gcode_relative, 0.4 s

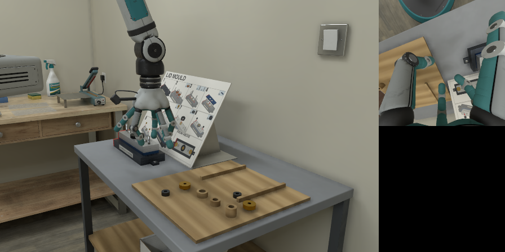R 421 -219 122, 0 0 -100, 98 -18 0, 60, tips 0 -38 147, 112 -36 130, 22 31 146, -22 31 147, -109 -35 133. Base. Camera -347 -787 413, 84 48 -26, 50 -87 1

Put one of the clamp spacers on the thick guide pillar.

G91 G1 X-66.8 Y-80.4 Z-30.2 A0.2 B-0.1 C2.6 S59.6
